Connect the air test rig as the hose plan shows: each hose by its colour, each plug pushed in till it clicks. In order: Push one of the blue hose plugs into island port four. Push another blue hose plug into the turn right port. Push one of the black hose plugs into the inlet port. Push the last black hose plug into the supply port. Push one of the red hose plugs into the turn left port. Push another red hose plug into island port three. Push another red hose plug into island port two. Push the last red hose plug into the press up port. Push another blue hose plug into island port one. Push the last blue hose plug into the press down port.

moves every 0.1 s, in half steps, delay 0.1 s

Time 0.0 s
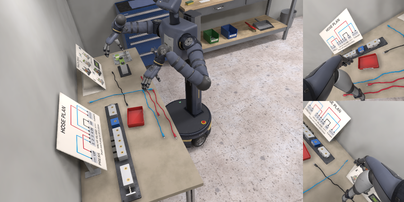C541 R408692596500600500415500448096t515488623i521606624m504606625r487607622l472604602e406682676 L470716524500600500585500552096t515512623i521394624m504394625r487393622l472396602e549719518

hold
Rm500498500
Ri498500500m500481499r500489501l500498501
Ri496500500m500456485r500458494l502476507
Ri495500500m502444462r502436467l506446496
Rm502457456r503448447l507438468
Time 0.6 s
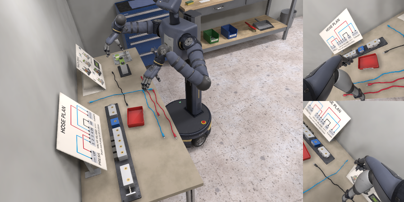C541 R408692596500600500415500448087t515488623i518605624m504574618r487579621l473591608e406682676 L470715524500600500585500552096t515512623i521394624m504394625r487393622l472396602e549719518

Ri498500500m502481468r502476454l504461454
Rr501496475l502487462
Rm500499494r500500493l500501485
Rt500501500i499499500m500500495r500500497l501500495 Lt500499500i500501500m500501500r500501500
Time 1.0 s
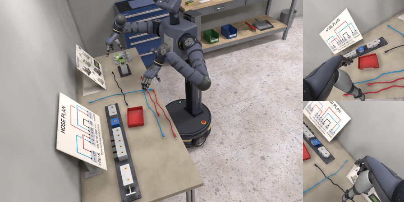C541 R408692596500600500415500448072t515488623i516605624m506544579r490540568l478539563e406682676 L470715524500600500585500552096t515512623i521394624m504394625r487393622l472396602e549719518

Rt500509501i499491501l501500497 L523506495t500491501i500509501m500509500r500509500l500507504e540488502
Rt500512501i500489501 L559514484t500489501i500513501m500512500r500512500l500509505e603474509
Rt500514500i500485497r500500499l500500499 L576518479t500485501i500514501m500512500r500512500l500509504
Rt500512494i500487490 L569514483t500487500i500512500m500512500r500512500l501510504e604472524
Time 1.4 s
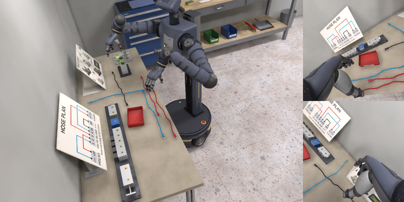C541 R408692596500600500415500448057t515498624i515595625m506544574r490540567l479539560e406682676 L478718522500600500585500552083t515503624i521405625m504403625r487403622l472403606e559717518

Rt500513487i501485483 L554510488t500487500i500512500m500512500r500512500l501508503e565506524
Rt500512484i501489486 L549512488t500487500i500511500m500512500r500512500l500513502e533544524
Rt501510487i502490492 L563520483t500487500i500512500m500512500r500512500l500513501
Rt501513493i501490498 L585524477t500489500i500512500m500512500r500512500e522594545
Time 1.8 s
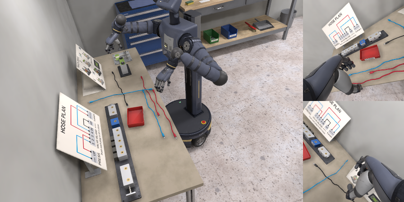C541 R408692596500600500415500448031t516514611i516577608m506544574r490540566l479539560e406682676 L490720519500600500585501552053t515487624i521420626m504418625r488417622l473416610e575718524

L599532477t500491500i500513500m500512500r500512500l500509499e541582557
Rt501510499 L601538480t500491500i500512500m500512500r500512500l500510499e557564568
Rt500501500i500499499 L595550489t500491500i500506500m500511500r500511500l500511500e563554578
Rt500502499i501493497m500500498r500500498l500501498 L588560495t500495500i500505500m500505500r500505500l500505500e570546588
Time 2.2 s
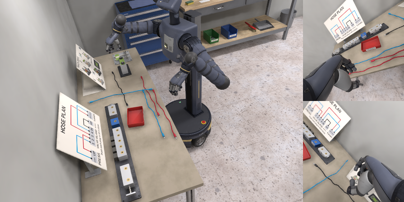C541 R408691596500600500415500448015t517526606i517568608m506544574r490540566l478539560e406682676 L511727514499600500585501552026t515475625i521435626m504433626r488432622l472429609e583736535

Rt500497500i500497500m501500500r500501500l501500500 L578572505t500496500m500504500r500503500l500504500e567542596
Rt501502500r500500501 L567580511t500499499i500503499m500501499r500501500e548550603
Rt501506499i501496500m500500501r500501500l501500500 L556588519t501492498i500505498m500503499l500502500e526558609
Rt500500501i500501501r500499500 L541592527t500500499i500500499m500501500
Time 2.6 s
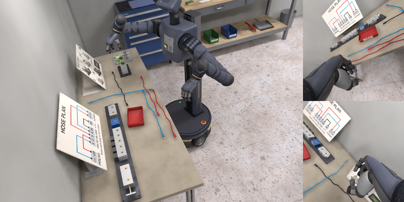C541 R408691596500600500415500448013t517526606i518565607m507544574r490540566l479539560e406682676 L526743515500600500585500552017t515470624i521439625m504438625r488437622l472434609e596746556

Rt500500501r500499500l499500500 L527596535t500495499i500502500m500501500
Rt500499501r500500501l500500501 L515598540t500491498i500504499m500502499
L509598543t501486496i500507498m500504498
L505596544t500504502i500497501m500499501
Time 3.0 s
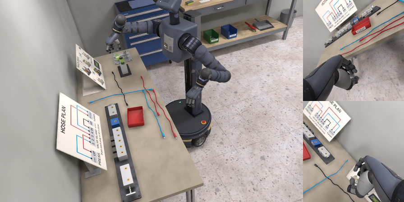C541 R408692596500600500415500448012t517528607i518566608m506543574r490540566l479539560e406682676 L532764523500600500585500552006t516462622i521443624m504440624r488437622l472435609e598757580

L502596544i500494502
L502596544t499510503e493506599
L502596544e516478583
L502596544e531462566
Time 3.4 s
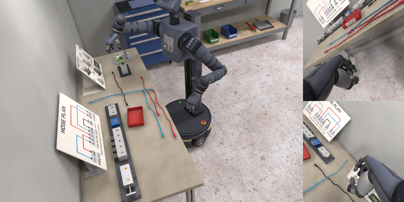C541 R408692596500600500415500448011t517528607i518566608m506543574r490540567l479539560e406682676 L533785532500600500585500552014t515468624i521438625m504438626r488437622l472435609e597760602

L504598545e516472562
L504598545e492492565
L502596544
L501594543e495490539
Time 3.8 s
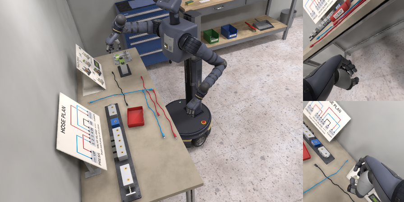C541 R408692596500600500415500448011t517528607i518566608m506543574r490540567l479539560e406682676 L533806542500600500585500552015t515468624i521438625m504438626r488437622l472435609e600755616

L502590541e509484519
L504580537e517482504
L503552524e514486495
L501520510e507492496
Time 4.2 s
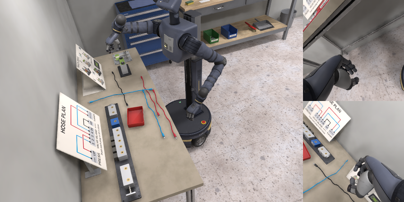C541 R408691596500600500415500448011t517528607i518566608m506543574r490540567l479539560e406682676 L534824550500600500585500552015t515468624i521438625m504438626r488437622l472435609e601753621

Le501498499
hold
L500500500
B500500502
B500500507
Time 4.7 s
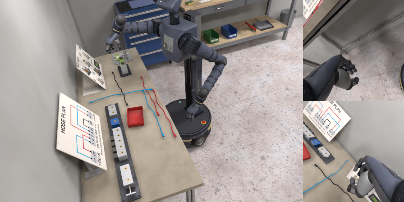C541 R408692596500600500415500448011t517528607i518566608m506543574r490540567l479539560e406682676 L534825551500600500585500552015t515468624i521438625m504438626r488437622l472435609e601752621

B500500514
B500500521
B500500528
R501500499 B500500534
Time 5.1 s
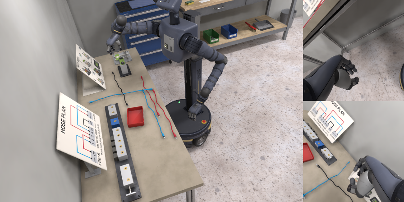C541 R411692590500600500417500444011t517528607i518566608m506543574r490540567l479539560e405682671 L539825551500600500583500556015t515468624i521438625m504438626r488437622l472435609e603752623

L501500501 B500500540
R501500499 B500500545
B500500551
L501500499 B500500556
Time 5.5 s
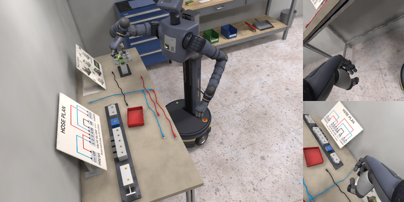C541 R420692576500600500425500434011t517528607i518566608m506543574r490540567l479539560e404682657 L552825553500600500575500566015t515468624i521438625m504438626r488437622l472435609e606752632

L501500499500498500500 B500500561
R501498499 B500500565
B500500570
B500500574
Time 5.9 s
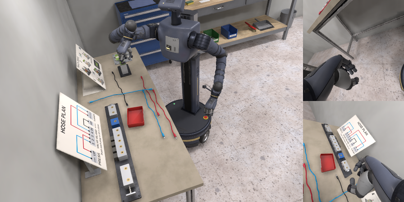C541 R437691557500600500438500421011t517528607i518566608m506543574r490540567l479539560e406682634 L570825559500600500561500579015t515468624i521438625m504438626r488437622l472435609e608752646

L501500501 B500500577
B500500579
B500500582
R501500501 B500500584
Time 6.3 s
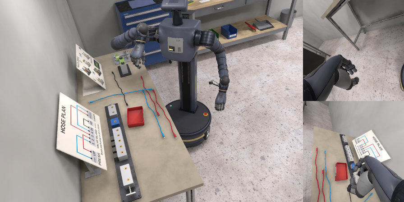C541 R462691538500600500458500409011t517528607i518566608m506543574r490540567l479539560e414682607 L591825571500600500541500591015t515468624i521438625m504438626r488437622l472435609e608752664

B500500585
B500500586
R500500500 B500500587
B500500587
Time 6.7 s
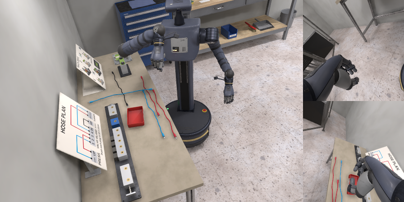C541 R494692525500600500482500402011t517528607i518566608m506543574r490540567l479539560e430682579 L610825589500600500517500599015t515468624i521438625m504438626r488437622l472435609e603752684

B500500586
B500500584
B500500582
B500500580
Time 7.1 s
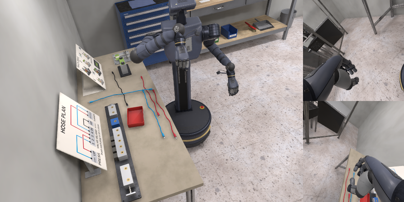C541 R528692520500600500508500400011t517528607i518566608m506543574r490540567l479539560e452682556 L624825612500600500491500600015t515468624i521438625m504438626r488437622l472435609e593752701

B500500578
B500500574
B500500570
B500500566
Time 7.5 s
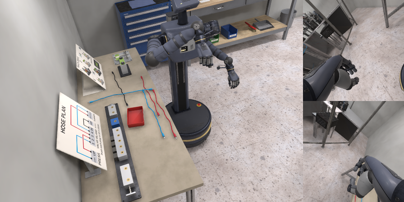C541 R558692523500600500530500405011t517528607i518566608m506543574r490540567l479539560e477682541 L631825634500600500469500595015t515468624i521438625m504438626r488437622l472435609e581752715

B500500562
B500500557
R497500500 B500500552
B500500546
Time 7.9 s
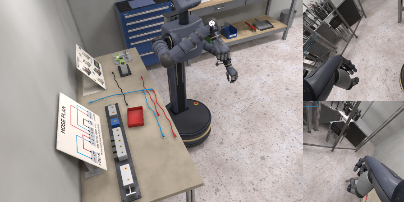C541 R581692530500600500547500412011t517528607i518566608m506543574r490540567l479539560e499682533 L633825653500600500452500588015t515468624i521438625m504438626r488437622l472435609e568752723

B500500540
L500500497 B500500534
B500500528
B500500521
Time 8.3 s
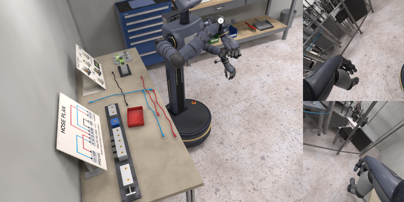C541 R595692537500600500557500418011t517528607i518566608m506543574r490540567l479539560e514682530 L633825665500600500443500582015t515468624i521438625m504438626r488437622l472435609e560752727

R499500499 B500500514
L499498499500502500500 B500500508
B502500503
L500500500 B508500500
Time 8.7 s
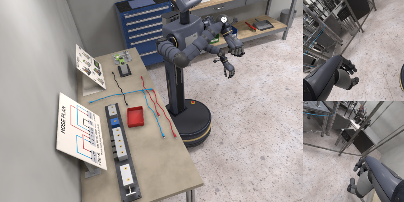C541 R600692539500600500560500420011t517528607i518566608m506543574r490540567l479539560e520682530 L632825668500600500440500580015t515468624i521438625m504438626r488437622l472435609e556752729

R499500499 B517500500
B527500500
B537500500
B545500500
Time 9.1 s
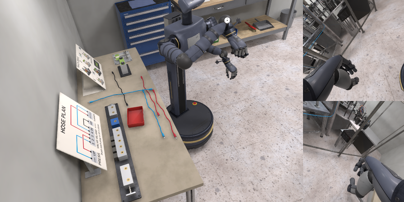C541 R604691533500600500560500420011t517528607i518566608m506543574r490540567l479539560e524682524 L637825662500600500440500580015t515468624i521438625m504438626r488437622l472435609e560752724

B552500500
B558500501
B564500501
B567500501
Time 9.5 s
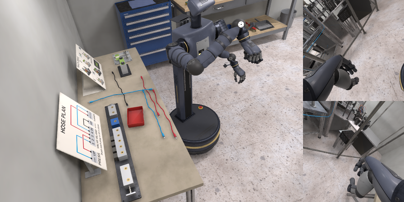C541 R618691514500600500560500420011t517528607i518566608m506543574r490540567l479539560e537682507 L651825643500600500440500580015t515468624i521438625m504438626r488437622l472435609e573752706

B569500501
R501500499 B570500501
B570500501
B567500501
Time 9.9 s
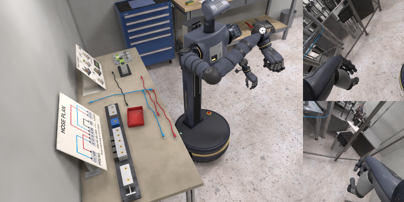C541 R637691490500600500560500420011t517528607i518566608m506543574r490540567l479539560e555682483 L669825620500600500440500580015t515468624i521438625m504438626r488437622l472435609e591752683

B563500501
B558500501
B552500501
B545500501
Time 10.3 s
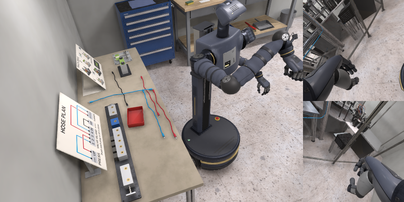C541 R653692469500600500560500420011t517528607i518566608m506543574r490540567l479539560e572682461 L685825599500600500440500580015t515468624i521438625m504438626r488437622l472435609e607752661

B536500500
B527500500
B517500500
B508500500
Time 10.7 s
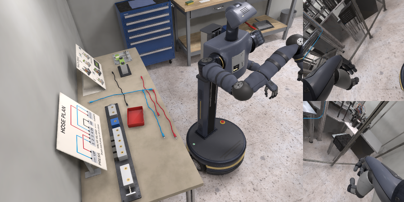C541 R662692457500600500560500420011t517528607i518566608m506543574r490540567l479539560e582682448 L694826587500600500440500580015t515468624i521438625m504438626r488437622l472435609e617752648

B501500497
B499500490
B500500481
B500500473
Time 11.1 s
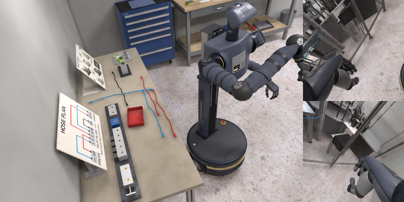C541 R660691456500600500559500419011t517528607i518566608m506543574r490540567l479539560e582682447 L695825585500600500441500581015t515468624i521438625m504438626r488437622l472435609e619752647

R499502496 L500500497 B500500465
B500500458
B500500451
B500500445
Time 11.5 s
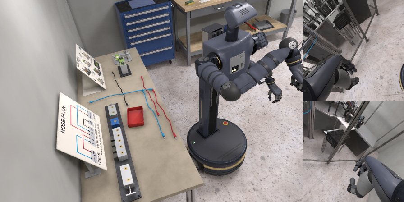C541 R647692449500600500550500413011t517528607i518566608m506543574r490540567l479539560e569682448 L695825574500600500450500587015t515468624i521438625m504438626r488437622l472435609e626752643

R499500499 L500500497 B500500439
B500500434
B500500429
B500500425
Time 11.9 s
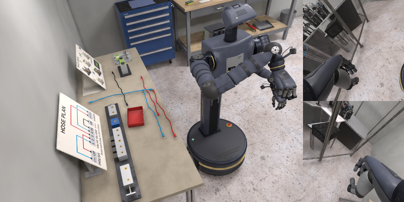C541 R623692441500600500533500406011t517528607i518566608m506543574r490540567l479539560e547682454 L694825554500600500467500594015t515468624i521438625m504438626r488437622l472435609e638752636

B500500422
B500500419
B500500417
R499500501 B500500415
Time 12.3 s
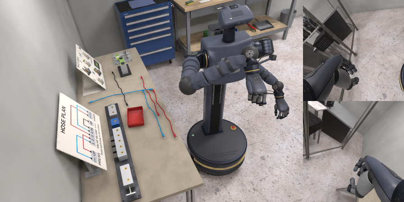C541 R591692437500600500510500400011t517528607i518566608m506543574r490540567l479539560e522682468 L687825530500600500490500600015t515468624i521438625m504438626r488437622l472435609e652752624

B500500415
B500500416
B500500417
B500500419
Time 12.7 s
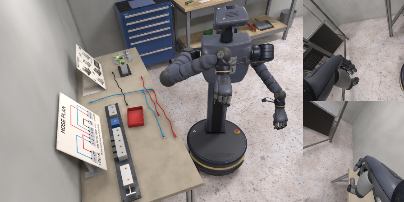C541 R554692443500600500482500402011t517528607i518566608m506543574r490540567l479539560e493682495 L671825505500600500518500598015t515468624i521438625m504438626r488437622l472435609e665752602

B500500421
B500500425
B500500429
B500500434
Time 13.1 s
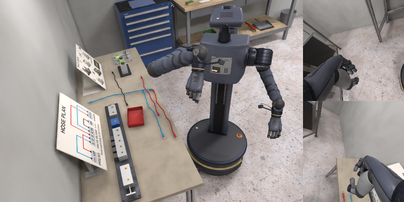C541 R528692453500600500462500407011t517528607i518566608m506543574r490540567l479539560e481682513 L657825491500600500538500593015t515468624i521438625m504438626r488437622l472435609e669752589

B500500440
B500500446
R501500499 B500500452
B500500459
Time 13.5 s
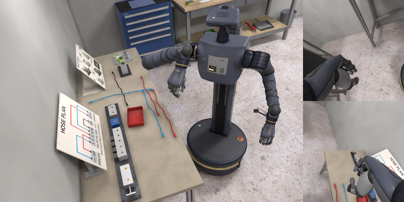C541 R509692466500600500447500415011t517528607i518566608m506543574r490540567l479539560e472682534 L641825481500600500553500585015t515468624i521438625m504438626r488437622l472435609e671752575

B500500467
L503500500 B500500474
R501498499 B500500482
R503498497 B500500490
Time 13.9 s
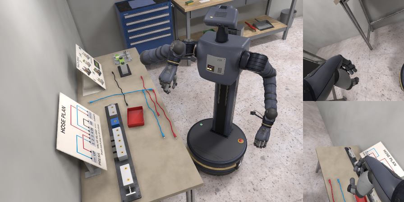C541 R499692474500600500439500421011t517528607i518566608m506543574r490540567l479539560e469682547 L633825476500600500561500579015t515468624i521438625m504438626r488437622l472435609e671752566

L501500501
hold
hold
hold
hold
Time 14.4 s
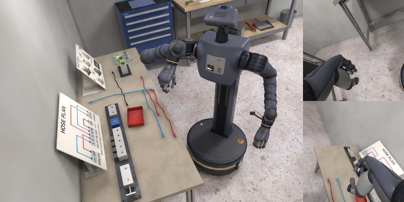C541 R498691474500600500438500421011t517528607i518566608m506543574r490540567l479539560e468682549 L632825476500600500562500579015t515468624i521438625m504438626r488437622l472435609e671752565

R501502501
R504506502502498496500
R506510503502496490500e494504508
R508514503502496487500e493504510
R510516505503494486500e493506510
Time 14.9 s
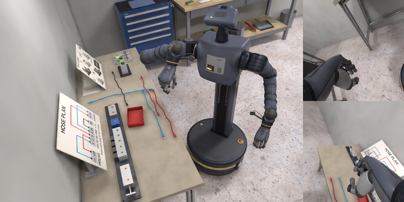C541 R500693475504600501440503420011t517528607i518566608m506543574r490540567l479539560e468682549 L632825476500600500562500579015t515468624i521438625m504438626r488437622l472435609e671752565

R514520506504492483500e491510511
R518522511504494478500e488512516
R522524512505494473500e486510521
R525524515506492468500e486512521
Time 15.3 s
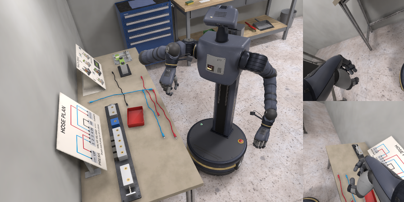C541 R504697476519598504445514418011t517528607i518566608m506543574r490540567l479539560e466684552 L632825476500600500562500579015t515468624i521438625m504438626r488437622l472435609e671752565

R530522518506492465500e483516526
R535520520506492462500e485516525
R537516523506494456500e483520529
R539510524508496452500e483518532
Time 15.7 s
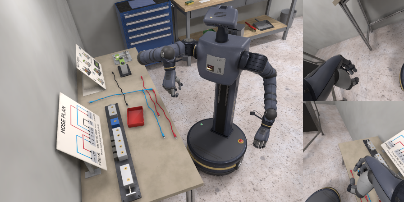C541 R512702481543590510456531416011t517528607i518566608m506543574r490540567l479539560e463687557 L632825476500600500562500579015t515468624i521438625m504438626r488437622l472435609e671752565

R538504527509498448500e483518535
R538494530510500442500e483522537
R538484530510502440500e484520539
R534476528513504437500e484524542
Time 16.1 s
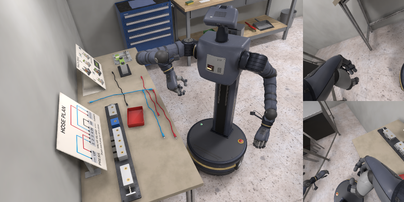C541 R521701487574565515473550418011t517528607i518566608m506543574r490540567l479539560e459691564 L632825476500600500562500579015t515468624i521438625m504438626r488437622l472435609e671752565

R527464527514508433500e485520546
R519454523514512430500e487522548
R506446519517516427500e485524552
R491440511520520424500e488520555
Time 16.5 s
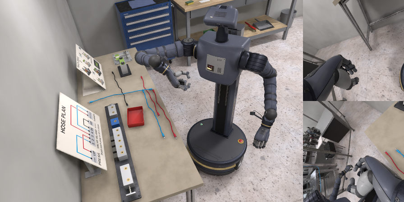C541 R528691492597520513497566425011t517528607i518566608m506543574r490540567l479539560e456695574 L632825476500600500562500579015t515468624i521438625m504438626r488437622l472435609e671752565

R474436505523524422500e491518555
R458436498525526420500e493522555
R438440492528530421500e495518559
R420448487529532419500e497518559
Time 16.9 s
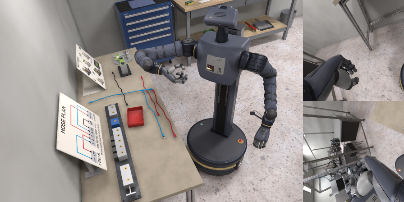C541 R521675492593463494524572435011t517528607i518566608m506544574r490540567l479539560e454699585 L632825476500600500562500579015t515468624i521438625m504438626r488437622l472435609e671752565

R402462482533534418500e500518557
R386478480536536418500e502512561
R373498480539538418500e504512561
R366518484542538418500e507514561
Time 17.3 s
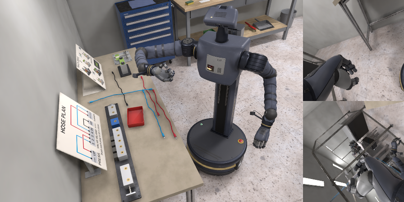C541 R494667486543422455553563443011t517528607i518566608m506544574r490540567l479539560e455703601 L632826476500600500562500579015t515468624i521438625m504438626r488437622l472435609e671752565

R362540491543538420500e510508561
R363564501546538420500e512504560
R369584511546538420500e513502559
R380602523546536420500e515500554
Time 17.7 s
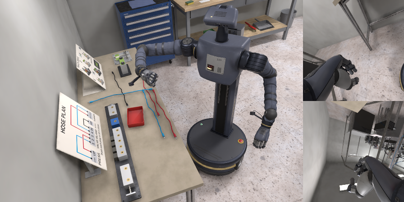C541 R465677484488431429568547443011t517528607i518566608m506544574r490540567l479539560e456704611 L632826476500600500562500579015t515468624i521438625m504438626r488437622l472435609e671751565

R394616535547534421500e517498557
R410628547549532423500e519498553
R428634561547532424500e519492550
R449634571546530426500e521488549
